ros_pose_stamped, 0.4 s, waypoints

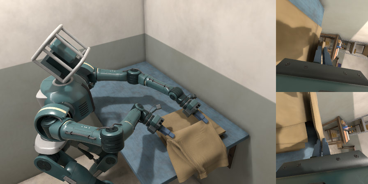R 573 -135 100, 82 -36 -45, 28 -43 86, 5. L 751 -23 99, 71 -50 -50, 28 -44 85, 6. Base. Camera 519 -963 917, -10 83 -56, 100 8 -5
right_pose: {position: {x: 0.5728, y: -0.1353, z: 0.1002}, orientation: {x: 0.772, y: 0.359, z: 0.346, w: 0.395}}
right_gripper: {position: 0.0055}
left_pose: {position: {x: 0.7511, y: -0.0231, z: 0.0991}, orientation: {x: 0.804, y: 0.320, z: 0.275, w: 0.419}}
left_gripper: {position: 0.0061}
base: {forward: 0.0000, left: 0.0000, turn_left: 0.000}

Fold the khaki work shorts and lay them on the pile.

right_pose: {position: {x: 0.5727, y: -0.1353, z: 0.1011}, orientation: {x: 0.776, y: 0.355, z: 0.344, w: 0.392}}
right_gripper: {position: 0.0000}
left_pose: {position: {x: 0.7511, y: -0.0225, z: 0.0992}, orientation: {x: 0.805, y: 0.320, z: 0.276, w: 0.417}}
left_gripper: {position: 0.0001}
base: {forward: -0.0100, left: 0.0158, turn_left: 0.000}
